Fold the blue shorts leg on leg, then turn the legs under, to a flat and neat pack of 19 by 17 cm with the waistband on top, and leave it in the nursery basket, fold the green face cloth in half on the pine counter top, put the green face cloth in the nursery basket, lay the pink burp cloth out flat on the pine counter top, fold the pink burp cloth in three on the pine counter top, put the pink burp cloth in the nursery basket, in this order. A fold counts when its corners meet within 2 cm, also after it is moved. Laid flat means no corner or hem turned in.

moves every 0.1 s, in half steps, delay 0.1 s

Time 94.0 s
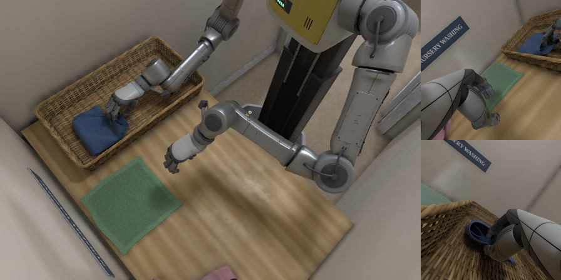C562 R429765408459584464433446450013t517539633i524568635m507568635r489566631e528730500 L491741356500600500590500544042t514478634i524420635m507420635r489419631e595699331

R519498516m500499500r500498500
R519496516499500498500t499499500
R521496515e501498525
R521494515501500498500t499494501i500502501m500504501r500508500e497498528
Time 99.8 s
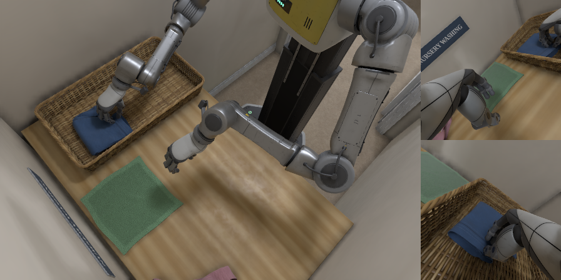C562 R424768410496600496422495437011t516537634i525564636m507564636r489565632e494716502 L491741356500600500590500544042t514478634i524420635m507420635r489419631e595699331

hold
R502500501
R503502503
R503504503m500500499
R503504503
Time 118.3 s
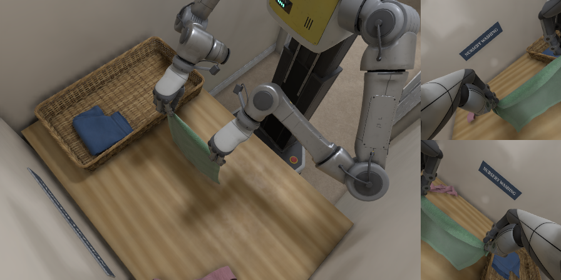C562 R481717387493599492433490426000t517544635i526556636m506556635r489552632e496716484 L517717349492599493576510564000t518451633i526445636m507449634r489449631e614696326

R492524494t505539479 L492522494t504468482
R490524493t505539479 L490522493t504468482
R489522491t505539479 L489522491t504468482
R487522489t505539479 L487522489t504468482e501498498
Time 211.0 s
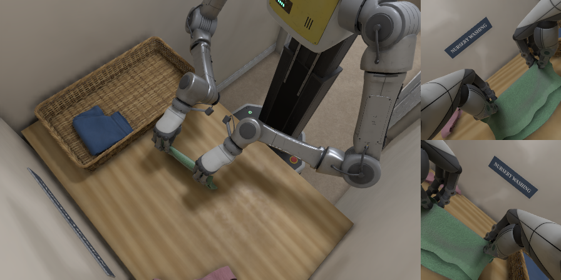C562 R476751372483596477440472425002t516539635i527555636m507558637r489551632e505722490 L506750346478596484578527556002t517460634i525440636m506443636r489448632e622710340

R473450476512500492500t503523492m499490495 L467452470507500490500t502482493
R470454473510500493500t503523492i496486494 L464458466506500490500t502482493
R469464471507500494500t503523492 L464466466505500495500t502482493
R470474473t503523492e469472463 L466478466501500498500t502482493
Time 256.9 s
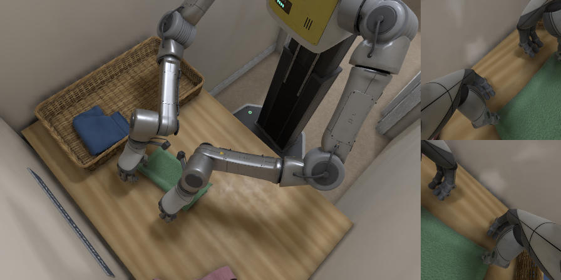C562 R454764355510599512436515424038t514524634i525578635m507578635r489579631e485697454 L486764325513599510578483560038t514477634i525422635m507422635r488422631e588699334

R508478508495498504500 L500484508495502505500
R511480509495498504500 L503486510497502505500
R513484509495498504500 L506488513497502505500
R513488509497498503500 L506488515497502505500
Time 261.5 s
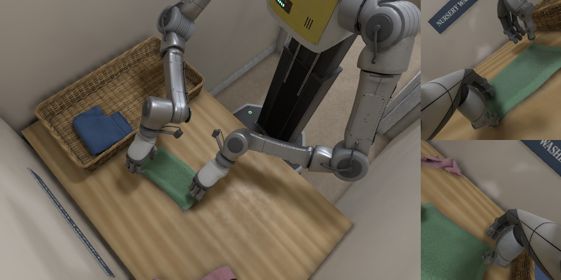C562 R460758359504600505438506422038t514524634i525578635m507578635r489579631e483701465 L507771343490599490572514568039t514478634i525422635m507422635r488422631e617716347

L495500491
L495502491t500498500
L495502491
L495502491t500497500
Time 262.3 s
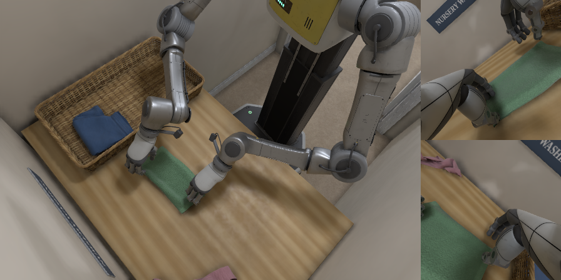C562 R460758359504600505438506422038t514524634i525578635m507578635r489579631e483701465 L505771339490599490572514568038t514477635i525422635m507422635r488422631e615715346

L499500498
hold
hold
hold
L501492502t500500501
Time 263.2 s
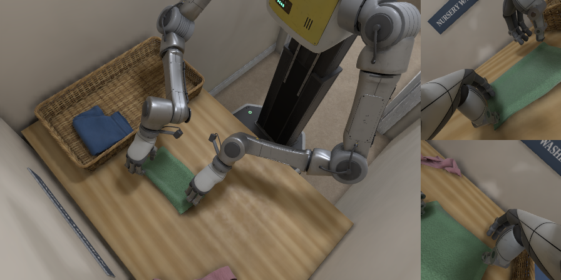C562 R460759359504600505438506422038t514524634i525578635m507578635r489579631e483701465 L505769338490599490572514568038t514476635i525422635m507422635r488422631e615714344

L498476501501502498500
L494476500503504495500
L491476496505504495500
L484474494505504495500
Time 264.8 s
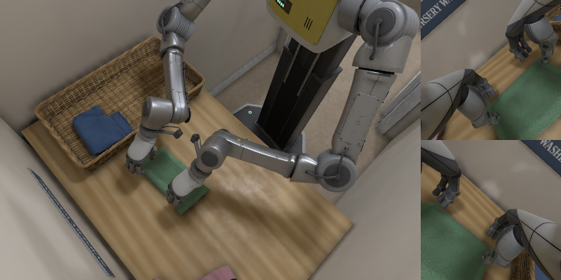C562 R460759359504600505438506422038t514524634i525578635m507578635r489579631e483701465 L491758335504600503581495559038t514477634i525422635m507422635r488422631e598703334

hold
hold
hold
Lt500502500i500496500m500499500
Lt497516502i500479499m500488500r500495500
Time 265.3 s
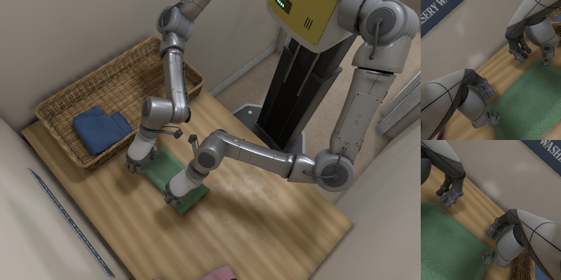C562 R460758359504600505438506422038t514524634i525578635m507578635r489579631e483701465 L490758334505600504581494558038t514477634i525422635m507422635r488422631e597702334

Lt494537497i500458491m500466495r500479499
Lt493551486i500447480m500452487r500459492
Lt495544480i499463482m500452479r500446479
Lt497526483i499479487r501461481
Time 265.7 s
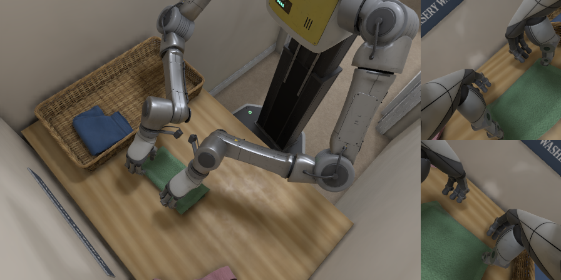C562 R460759359504600505438506422038t514524634i525578635m507578635r489579631e483701465 L490758334505600504581494558104t508513632i525380627m507388631r488399630e597702334

Li500491493m500486489
Lm500495496r500492494
hold
Rt500498500i500504500m500501500
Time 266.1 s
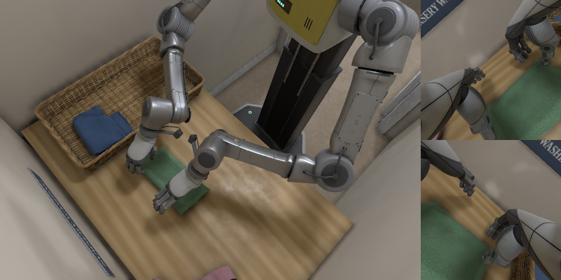C562 R460758359504600505438506422038t514524634i525578635m507578635r489579631e483701465 L490758334505600504581494558104t506539615i525358613m507358613r489359611e597702334

Rt497484501i500521499m500512500r500504501
Rt494462497i500543491m500531497r500518500
Rt493449487i500549483m500547488r500540493
Rt495456481i499538481m500547480r500553480
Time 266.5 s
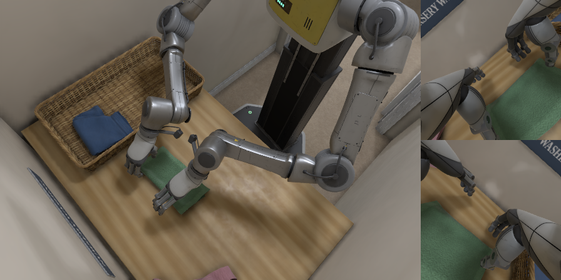C562 R460759359504600505438506422075t511506635i525601633m507593635r489586632e483701465 L490758334505600504581494558104t506539615i525358612m507357613r489357609e597702334

Rt497475484i499520487
Ri500510492r500520488
Rt500496496m500507495r500509493
hold
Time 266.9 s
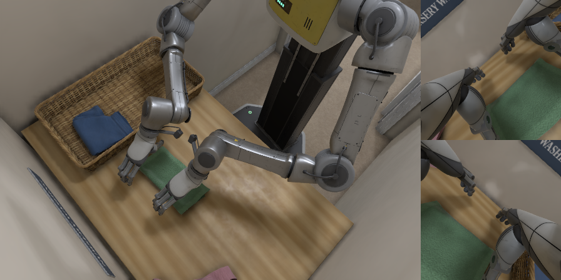C562 R460758359504600505438506422104t506462617i525640614m507639615r489638613e483701465 L490758334505600504581494558104t506539615i525358612m507357613r489357609e597702334

R501500504t500502501i500496504m500496504r500496504 L502498501t500499501i500504504m500504504r500504504
R504502507t501507504i500492508m500491508r500490509 L505500503499498502500t501495503i500507507m500508507r500508507
R505502511498502501500t501508508i500489510m500488510r500488511 L509504502499496502500t501493506i500510509m500510509r500511509
R506502513499504502500t501511509i500489509m500489509r500489509 L511504501498496501500t501490509i500511509m500511509r500511509
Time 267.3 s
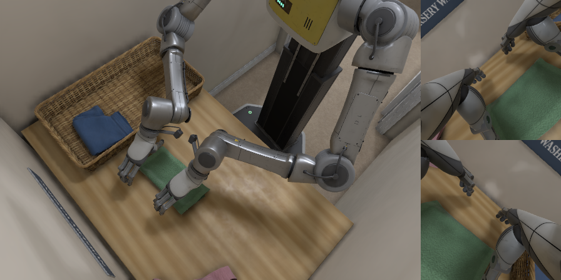C562 R461759359504600505438506422104t506464617i525638616m507637618r489637615e483702465 L490758334505600503581494559104t506537616i525361616m507361617r489361613e597703334

R504504515499504502500t501512507i500489508m500489508r500489508 L511504501498496501500t501489508i500511509m500511509r500511509
R507506517499504502500t501512505i500489508m500489508 L511506501499496502500t501489505i500511508m500511508r500510508
R507506517496506501500i500494504m500495503r500495503 L511508501499496502500t501490504i500508506m500505504r500507505
R507506517496506501500i500495503m500495503r500496503 L513508501499494502500i500506503m500505503r500505503
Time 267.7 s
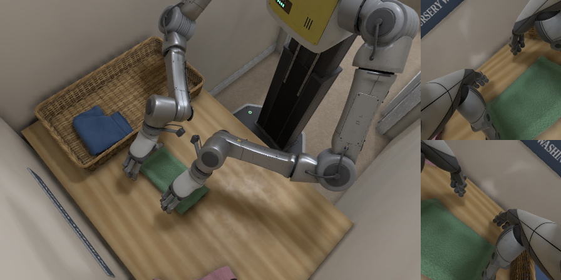C562 R461760362502600503436504424104t507478627i525624628m507623629r489623626e485704468 L492759334503600503579496561104t507524626i525375627m507375628r489375624e599704335

R507506517499504502500t500502500i500497502r500497502 L513508501497494503500i500504502m500504502r500504502
R507504517499504502500t499493497i500499501m500499501 L513506501497496503500t499506498m500502501
R507504517499504502500t499500500i500495502m500497501 L513506501499496502500t499502499i500504502m500502501
R504506515498504501500t500503501i500499500m499500500 L513508501499496502500t500503498i500500501
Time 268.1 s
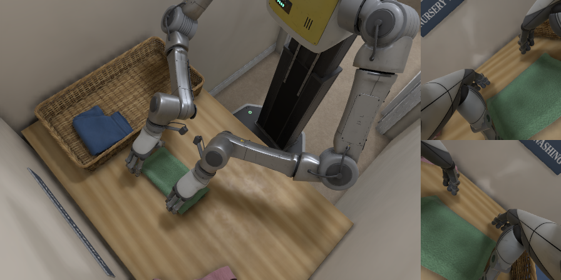C562 R463761365501600501433502426104t508481628i525619631m507618632r489619628e486707472 L495761334501600501577498564104t508519629i525382631m507381631r489381628e602706337

R506506513498504501500t500510503i500497501m500499500 L511506501498496501500t500498500
R505502511499504502500t500502501i500501500m500501500 L509504502498496501500t500498500
R505502509i500501500
L502500501t500496502
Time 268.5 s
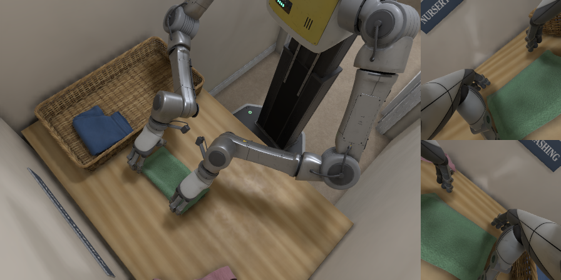C562 R463763367500600500430500428104t508486630i525617632m506618632r489619628e488709475 L497763334500600500575500566104t508520628i525381632m507382632r489381628e604707338

hold
hold
hold
R501504502 L501504504
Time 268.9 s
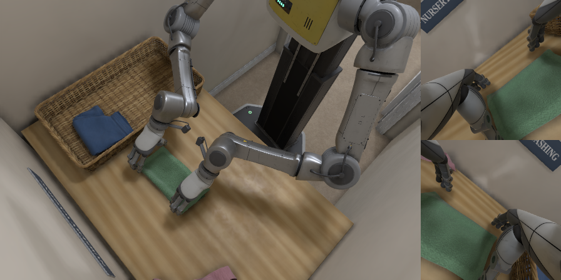C562 R463763368500600500430500428104t508484630i525618632m506618632r489619628e488709475 L497763334500600500575500566104t508516630i525381632m507382632r489381628e604708338

R501510502498500501500 L503510503e498500501
R502514501 L502516501499500502500e499502502
R502516501498500501500 L501516502e497504505
R502520501 L501520504499500502500
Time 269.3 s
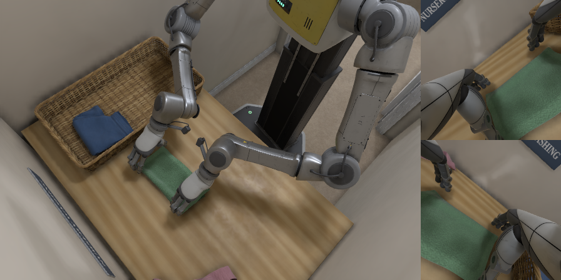C562 R463765368500600500430499428104t508484630i525618632m506618632r489619628e489709475 L497765334500600500575501567104t508516630i525381632m507382632r489381628e605708338

R501522502499500502500 L501520502
R501520502 L501520502499500502500
R501518502499500502500 L502518501
R501516502 L503516503
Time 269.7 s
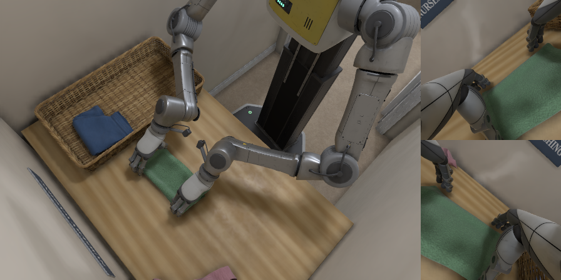C562 R464770367499600499430498428104t508484630i525618632m506618632r489619628e490711475 L497770334498600499575502567104t508516630i525381632m507382632r489381628e605710340

R501512502498500501500 L503512503498500501500
R502506501 L501506502
L501502502
Rt500501500
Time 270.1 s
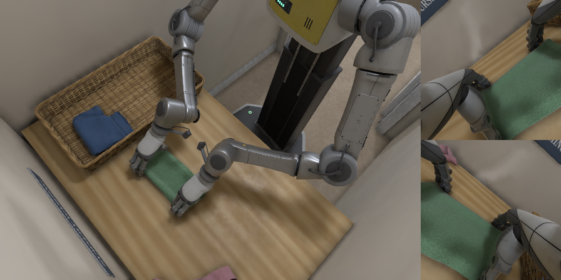C562 R463773367498600498430497428104t508484630i525618632m506618632r489619628e492712474 L497773334498600498575503567104t508516630i525381632m507382632r489381628e605711341

hold
Rt500502501i500499501m500498501r500498501 Lt500498501i500505502m500501501r500501501
R500498500t500505503i500496503m500495503r500495503 L500498500t501495503i500508503m500505503r500504503
R498498501i500495503 L498498499t501491504m500508503r500507503
R498498499t501506503i500495502m500496502r500496502 L495498497m500505502r500505502
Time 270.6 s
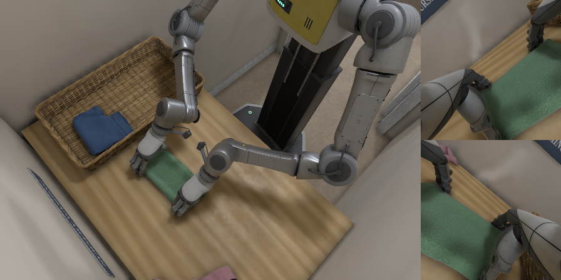C562 R464773367498600498430497428104t508484631i525617633m506616634r489617629e492712474 L497773334498600498575503566104t508516631i525386634m507383633r489383629e605710341

Rt500509502i500494502r500495501 L495498497i500503501m500505501r500505501
R498500499t500516504i500492503m500495501r500493500 L495498495t501493501i500504500m500505500r500505500
R496500499t500518504i500491502m500494500r500494500 L495498495t501494501m500504500
Rt500515504 L495498497t501496501
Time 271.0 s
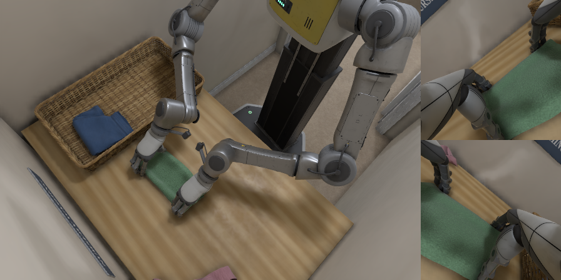C562 R463772367498600498430498428104t509490633i525609636m506611636r489610631e491711474 L496772333498600498575502566103t509511633i525392636m507391635r489390631e604710341

R498500501t499514503i500496501m500497500 L495498497t500496501i500501500r500501500
Rt499509502i500501500r500498500 Lt500490502i500504501m500502500r500504500
Rt499503500i500505499m500501500 Lt501486502i500507501m500504500r500507500
Rt499499500m500501500r500498500 Lt500489502i500505501m500503500
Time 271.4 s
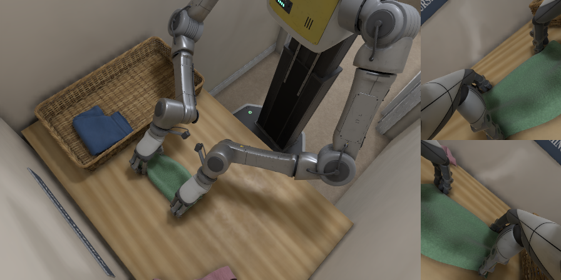C562 R463772366499600499431498428085t510502636i524600638m506606636r489606631e491711473 L495772332498600498575502566096t509506634i525395635m507393635r489394631e603710341

Rt499497499i500504498m500502500 Lt500494501i500502500
Rt499496499i500504499 Lt500498500r500502500
Rt499495499 Lt500499500i500499500
Rt499495499m500501500 Lt499500500i500498500
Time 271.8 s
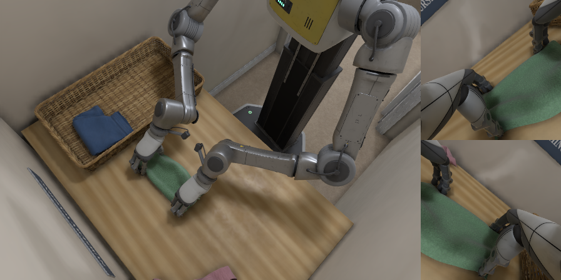C562 R463772366498600499431498428090t510499635i524603638m506608636r489604631e491711473 L495772332498600498575502566086t510500635i525399636m507396635r489399631e603710341

Ri500503499 Lr500501500
Rt499497499
Lt500500499
R499498502 L500496500t500501499
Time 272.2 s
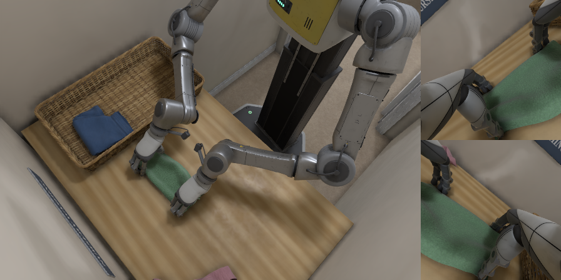C562 R462772366498600498430498428096t509495634i524605637m506609636r489604631e491711473 L495772332498600498575502566088t510501635i525398636m507396635r489401631e603710341

R498490499m500501500 L497490497
R495486497 L494488493r500501500
R492486494i501504499 L492488494
R490490493t500497500i501508498m500503500r500507500 L492490492t500502500i500497499m500498500r500493500
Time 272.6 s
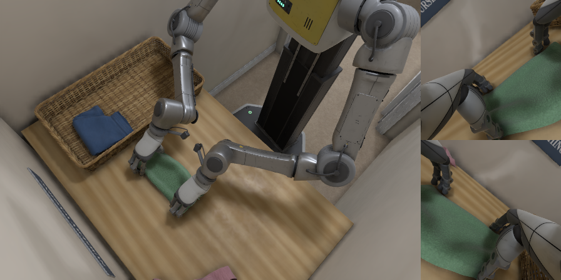C562 R462771366498600498430497428097t509493634i524604637m506609636r489604631e491711473 L494771331498600498575503566089t510502634i525398636m507396635r489401631e602709340

R489492491 L489494491t500503500i500495499m500497500r500492500
R489496491r500506500 L489496491r500493500
R489498491 L489496491i500498500e484490494
R489498491 L489498491e484490494
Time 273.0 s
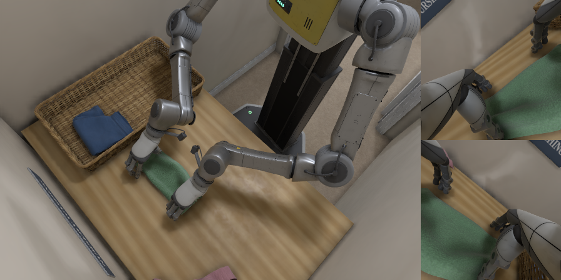C562 R459769363498600498430497428104t509491633i525611635m506612636r489611631e490709470 L492770329498600498575503566095t510505634i525393635m507394635r489394631e600708340

R489496489 L489498491
R489498491 L490498493
R489498491e493488483 L489496491
R489498491 L489496491
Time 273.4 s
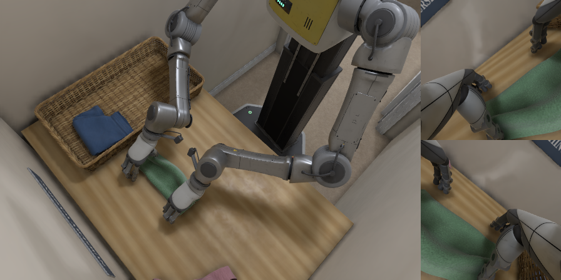C562 R457769361498600498430497428104t509490633i525611635m506612636r489612631e490708467 L489770326498600498575503566096t509505634i525393635m507393635r489393631e598707339

R487496489 L489498491
R487498491 L489498491
R489498491 L489498489
R489498491 L489496489
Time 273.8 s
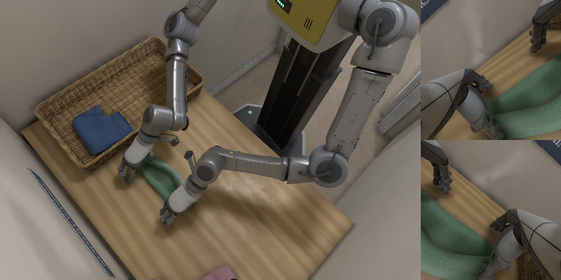C562 R454769358498600498431497428104t509490633i525611635m506612636r489612631e489706464 L487770324498600498575503566096t509505634i525393635m507393635r489393631e595706339

R487496489 L489498491
R487498491 L490498493
R489498491 L489498491
R492498494 L492496494
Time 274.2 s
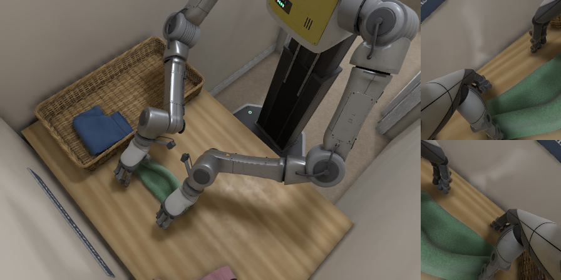C562 R451769356498600498430497428104t509490633i525611635m506612636r489612631e488704461 L484770321498600498575503566096t509505634i525393635m507393635r489393631e593705339

L496496499
hold
hold
R501498502498500501500
